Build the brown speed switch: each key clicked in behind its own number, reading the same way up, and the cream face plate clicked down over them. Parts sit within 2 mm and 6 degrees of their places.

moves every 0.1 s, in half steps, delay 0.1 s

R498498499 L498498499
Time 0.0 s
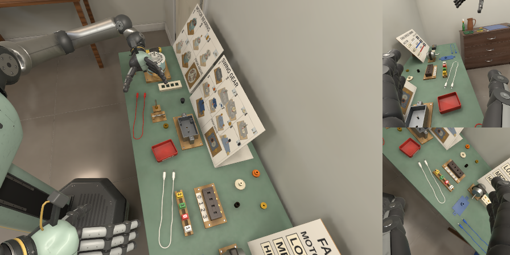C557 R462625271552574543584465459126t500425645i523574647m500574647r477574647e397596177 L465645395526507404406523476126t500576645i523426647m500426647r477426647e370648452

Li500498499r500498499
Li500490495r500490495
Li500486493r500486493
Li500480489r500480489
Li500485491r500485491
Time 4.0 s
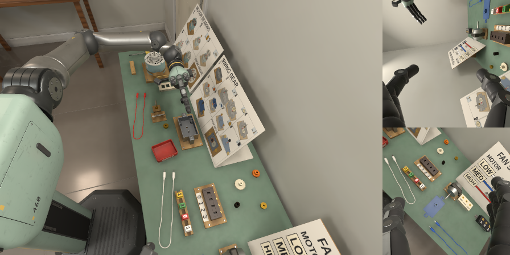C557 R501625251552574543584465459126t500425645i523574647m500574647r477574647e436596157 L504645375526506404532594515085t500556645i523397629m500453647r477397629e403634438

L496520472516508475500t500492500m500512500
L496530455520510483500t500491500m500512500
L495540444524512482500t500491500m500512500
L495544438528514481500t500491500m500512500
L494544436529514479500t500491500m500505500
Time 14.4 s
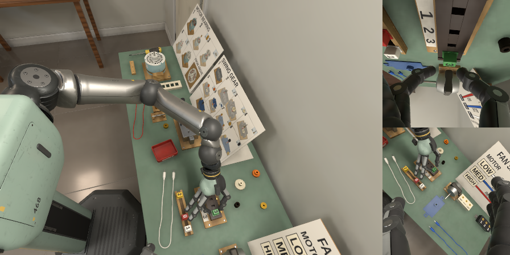C557 R501625250552574543584465459126t500425645i523574647m500574647r477574647e436596157 L531700295515581443596501527031t500525645i523399631m500476646r477400631e467649391

L415500540501500498500
L413508541
L418516538
L420524537
L435522531
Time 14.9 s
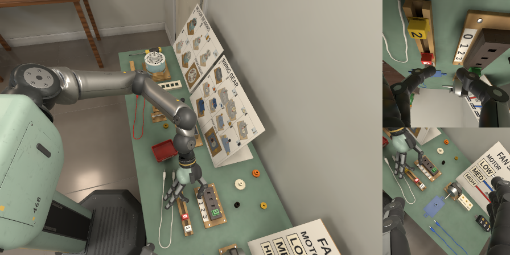C557 R501625251552574543584465459126t500425645i523574647m500574647r477574647e436596157 L509702306517581443596499527031t500525645i523399631m500476646r477400631e453654408

L451516523
L471508512502502501500
L486502504
L498500501500500500500
hold
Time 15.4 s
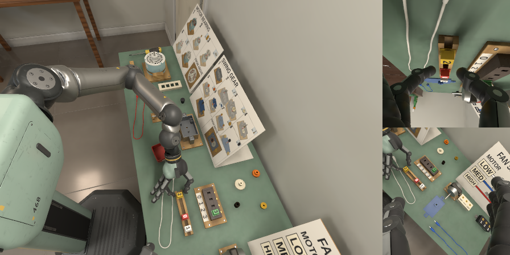C557 R501625251552574543584465459126t500425645i523574647m500574647r477574647e436596157 L501705310516581444596499527031t500525645i523399631m500476646r477400631e448654412

hold
hold
L498498499
L499496498
hold
hold
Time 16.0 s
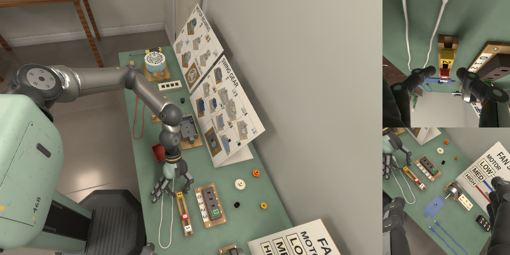C557 R501625251552574543584465459126t500425645i523574647m500574647r477574647e436596157 L501705310516581444596499527031t500525645i523399631m500476646r477400631e448654412

hold
L499508502
L500518500
L500520500
L499518502
L498514501
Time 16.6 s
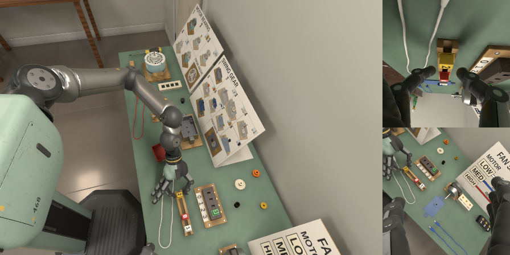C557 R501625251552574543584465459126t500425645i523574647m500574647r477574647e436596157 L501708310516581444596499527031t500525645i523399631m500476646r477400631e447656411

L498510501t500499500i500498498m500501500r500498498
Lt500495500m500505500
L498502501t500492500m500508500
Lt500498500m500501500
Lt500493498i500499499m500511497r500498498
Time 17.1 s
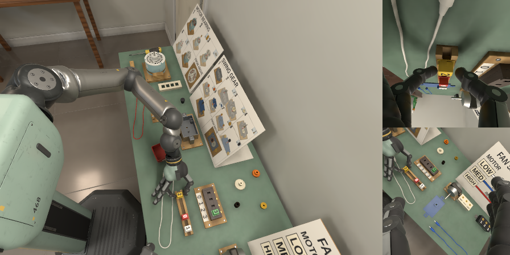C557 R501625251552574543584465459126t500425645i523574647m500574647r477574647e436596157 L501711310516581444596499527021t500520645i523400631m500481647r477401632e446657411

Lt500485494i500502501m500523490r500501500
Lt500475489i500504504m500536481r500503503
Lt500475488i500506505m500535480r500505504
L500488500i500505504r500505503
L500474500i500505504m500535480r500505504
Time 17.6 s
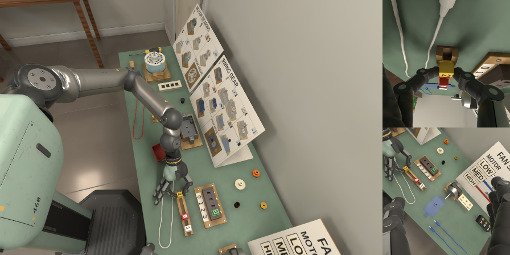C557 R501625251552574543584465459126t500425645i523574647m500574647r477574647e436596157 L501711310516581444596499527015t500517644i523405636m500484645r477406636e446656411

L502456499i500504503r500505503
L509446496t500477489i500503502r500506504
L539456487
L571474479r500505503
L587490473500500500500i500501501r500503501
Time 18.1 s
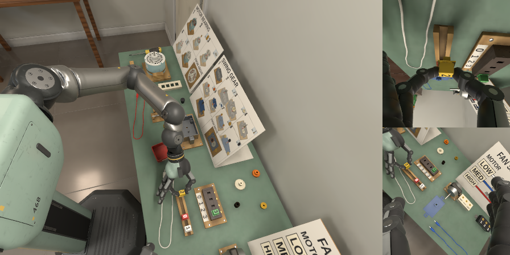C557 R500625251552574543584465459126t500425645i523574647m500574647r477574647e436596157 L507700308517581444596499527015t500517644i523411640m500484645r477414641e455652407

L589496472
L583498474r500502501
L573500478r500504502
L555504483
L541506487
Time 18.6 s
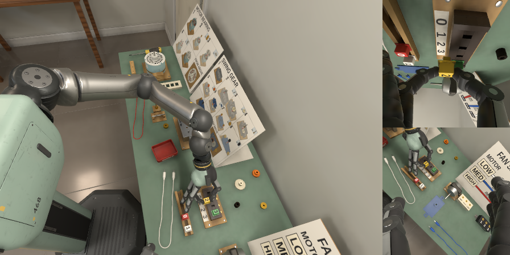C557 R501625251552574543584465459126t500425645i523574647m500574647r477574647e436596157 L530700301516581444596500527015t500517644i523412641m500484645r477418644e467649393

L520504495
Lr500502501
hold
L498498501
L499500502
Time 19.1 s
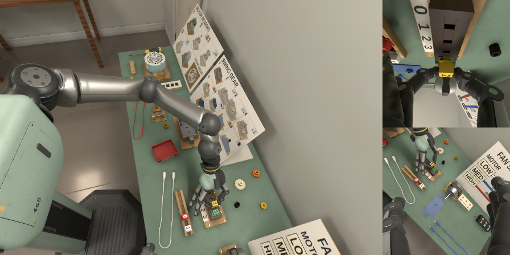C557 R501625251552574543584465459126t500425645i523574647m500574647r477574647e436596157 L534701299516581444596499527015t500517644i523413641m500484645r477421645e468649391

L498506501
L498510501499500502500
L498512501
L498510501
L496508501
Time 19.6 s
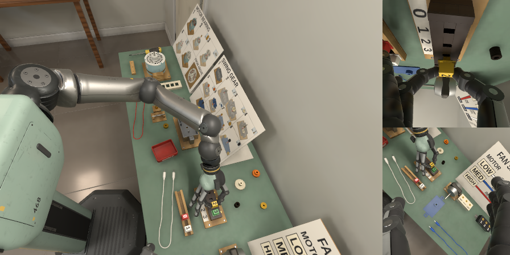C557 R501625251552574543584465459126t500425645i523574647m500574647r477574647e436596157 L534703299516581444596500527015t500517644i523413641m500484645r477421645e468650390

L498506501
hold
hold
hold
L498504501
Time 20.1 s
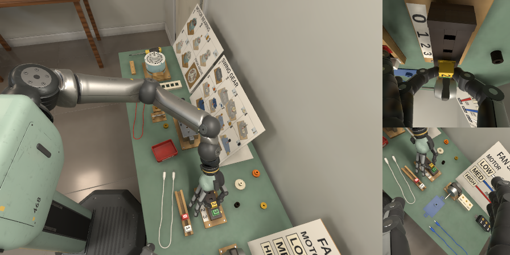C557 R501625251552574543584465459126t500425645i523574647m500574647r477574647e436596157 L534705299516581444596500527015t500517644i523413641m500484645r477422645e468650390

L498512501
L498516501
L499514502
L498514501
L498512501
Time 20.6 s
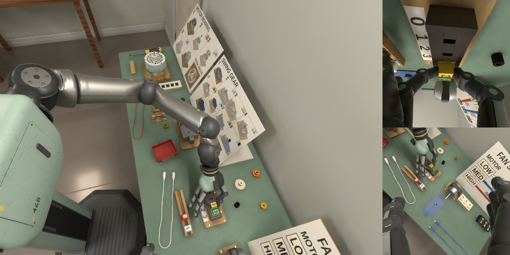C557 R500624251552574543584465459126t500425645i523574647m500574647r477574647e436596157 L534707299516581443596500527015t500517644i523413641m500484645r477422645e467651390

L499500502
L497492503
L498490501
hold
hold
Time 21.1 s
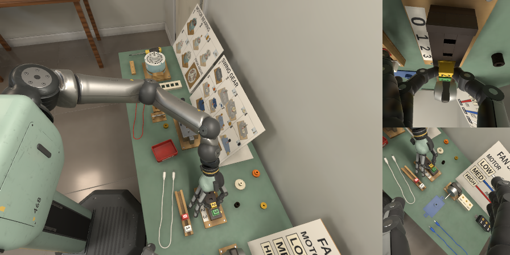C557 R501625251552574543584465459126t500425645i523574647m500574647r477574647e436596157 L534706299515581444596500527015t500517644i523413641m500484646r477422645e468651390

hold
L499494502t500482492m500528486
Lt500494498m500510497
Lt500501500i500499500m500500501
Lm500500499
Lt500501500m500500499
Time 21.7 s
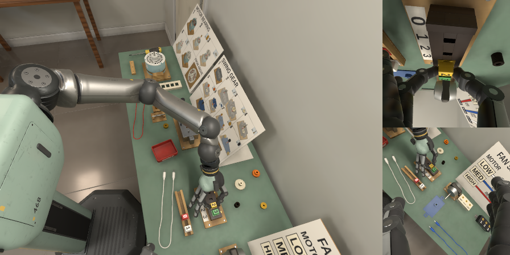C557 R501625251552574543584465459126t500425645i523574647m500574647r477574647e436596157 L534706299516581444596500527019t500518644i523413641m500481647r477422645e468650390

L498500501t500501500m500501499
Lt500503499i500501501m500499499
Lt500504499i500500501m500498499
L497502503t500503500i500501501m500497499
L495502503m500498500
Lt500502501i500494496r500490495
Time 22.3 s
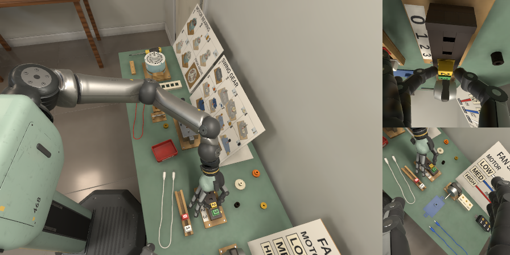C557 R501625251552574543584465459126t500425645i523574647m500574647r477574647e436596157 L534706299516581444596500527025t500522644i523413641m500479645r477422645e467651390

Lt500502501i500490493m500499501r500486492
Lt500502501i500492494m500499501r500486492
Lt500502501i500490492r500489492
L498488501m500499500r500490493
L498470501i500493494r500492493
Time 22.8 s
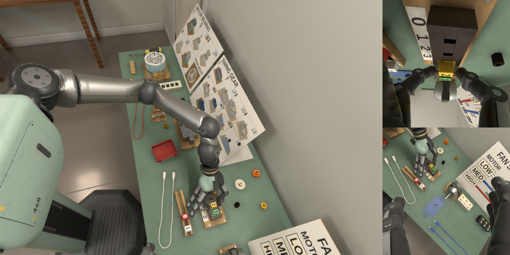C557 R501625251552574543584465459126t500425645i523574647m500574647r477574647e436596157 L533706299516581444596500527029t500524645i523404635m500477647r477405636e467650390

L488462492r500491493
L467468476i500497497
L445484459r500496496
L430498446498500499500
L426510441i500496497
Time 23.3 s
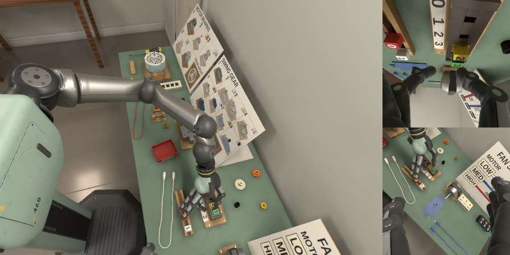C557 R501625251552574543584465459126t500425645i523574647m500574647r477574647e436596157 L525699293516581444596500527030t500524645i523400632m500476646r477398629e467652390

L426522441
L439524451i500498498
L458520467
L472514481
hold
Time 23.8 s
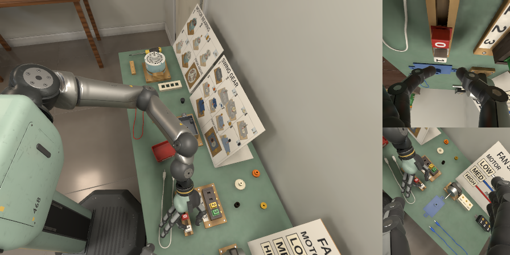C557 R501625250552574543584465459126t500425645i523574647m500574647r477574647e436596157 L510705280516581443596500527030t500524645i523398629m500476646r477397629e464658387

hold
hold
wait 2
L499496502
hold
hold
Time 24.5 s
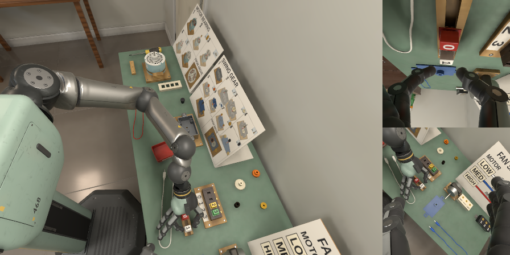C557 R501625251552574543584465459126t500425645i523574647m500574647r477574647e436596157 L509705280516581443596500527030t500524645i523398629m500476646r477397629e464658386

hold
L498506499501500498500
L498516499
L498520499501500498500
L498518501
L498514501
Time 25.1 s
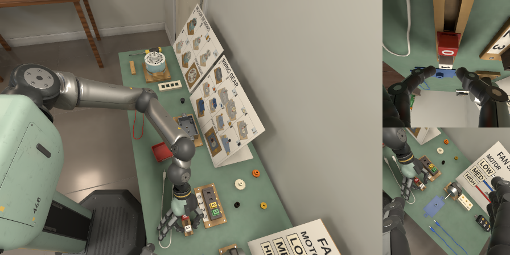C557 R501625251552574543584465459126t500425645i523574647m500574647r477574647e436596157 L510708279517581443596499527030t500524645i523398629m500476646r477397629e463660386

L498508501t500498500m500501500
L498504501t500495500m500505500
L498502501m500508500
Lt500495500m500509500
Lt500495500m500505500
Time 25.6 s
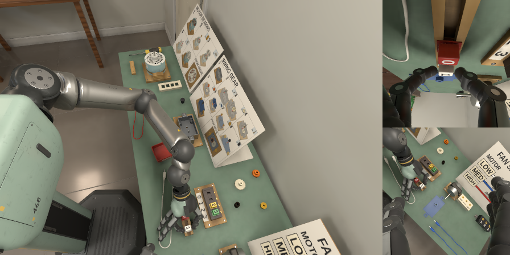C557 R501625251552574543584465459126t500425645i523574647m500574647r477574647e436596157 L509711279517581443596499527021t500521645i523398629m500481646r477397629e463661386

Lt500497500m500499500
Lt500491496i500502502m500514494r500503503
Lt500482492i500506505m500529486r500505504
L499488502t500475487m500539477r500506505
L499474502i500506505m500537478r500506505
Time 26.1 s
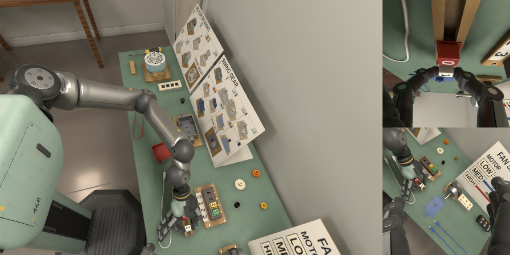C557 R501625251552574543584465459126t500425645i523574647m500574647r477574647e436596157 L509711279517581444596499527016t500517644i523401632m500484646r477400632e463660386

L501454504i500506505r500506505
L507444512i500506505r500506505
L525456535i500507505r500507505
L547474560t500477489r500507504
L558490573r500506504
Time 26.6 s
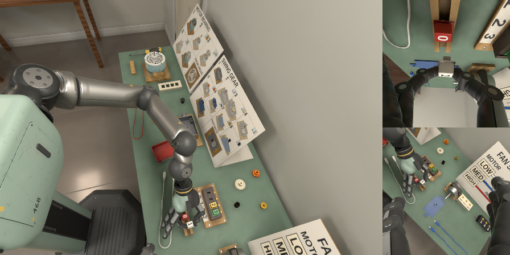C557 R501625250552574543584465459126t500425645i523574647m500574647r477574647e436596157 L514700284517581443596498527015t500517644i523409639m500484646r477409639e465654390

L559494576i500502501r500506504
L556498571i500503501r500506504
L548500562i500503502r500503502
L538502549i500504502
L527506535i500505502m500537478r500499499
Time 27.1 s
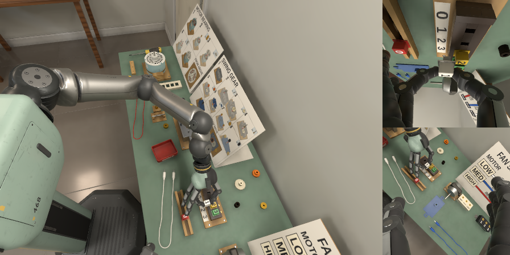C557 R501625251552574543584465459126t500425645i523574647m500574647r477574647e436596157 L529700302517581443596499527015t500517644i523414641m500484646r477417643e465649396

L513504518i500502501r500498499
L502500507i500503501r500499499
L498498501501498498500i500504502
hold
Lr500502501
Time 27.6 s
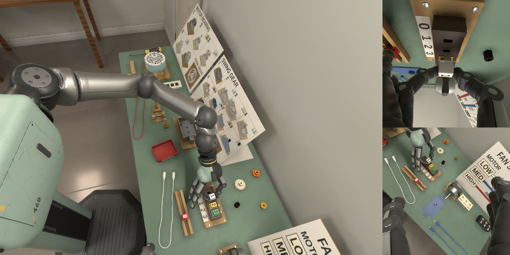C557 R501625251552574543584465459126t500425645i523574647m500574647r477574647e436596157 L532700306518581444596498528015t500517644i523420644m500484646r477416643e465649396

hold
hold
hold
L496500499
hold
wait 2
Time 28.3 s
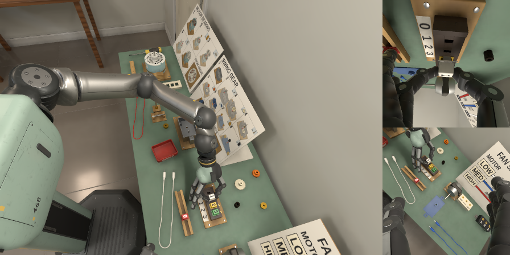C557 R501625251552574543584465459126t500425645i523574647m500574647r477574647e436596157 L532701305518581444596498528015t500517644i523422645m500484646r477418643e465649396

L499502502498502501500
L499506502497502503500
L500508500499502504500
L499508502499502504500
L499506502
L498508501
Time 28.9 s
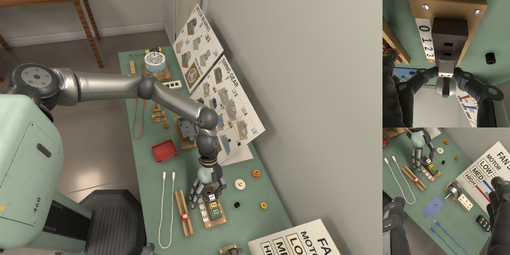C557 R501625251552574543584465459126t500425645i523574647m500574647r477574647e436596157 L532703305514580442597502526015t500517644i523422645m500484646r477418643e465649395

L498508499
L498508501
hold
hold
hold
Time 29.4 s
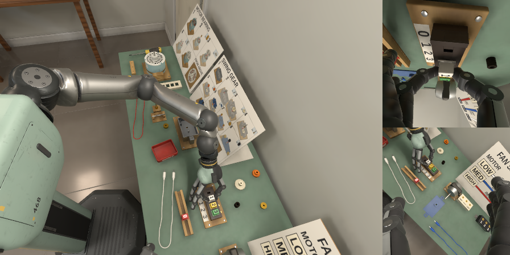C557 R501625251552574543584465459126t500425645i523574647m500574647r477574647e436596157 L532705305514580442597502526015t500517644i523422645m500484646r477418643e465650395

hold
L498504499
L498512499
L498516501
L499514502
hold
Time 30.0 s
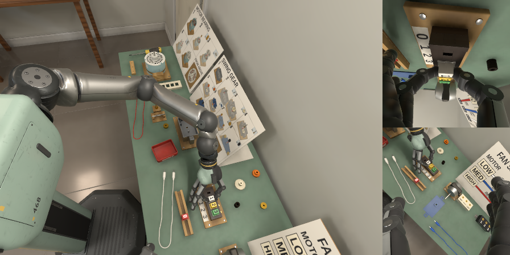C557 R500625251552574543584465459126t500425645i523574647m500574647r477574647e436596157 L532707305515580442597501526015t500517644i523422645m500484646r477418643e465651395

hold
L498500501
L498492501
L498490501
hold
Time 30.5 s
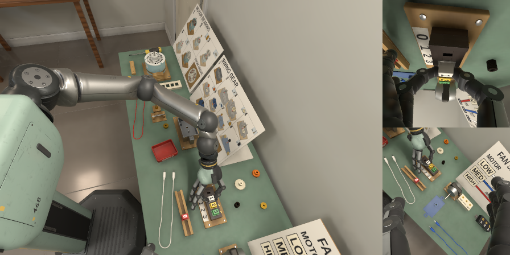C557 R501625251552574543584465459126t500425645i523574647m500574647r477574647e436596157 L532706305514580442597502526015t500517644i523422645m500484646r477418643e465651395

hold
L498492501t500488495m500521491
L498494501t500499500m500501500
Lt500501500m500499500
hold
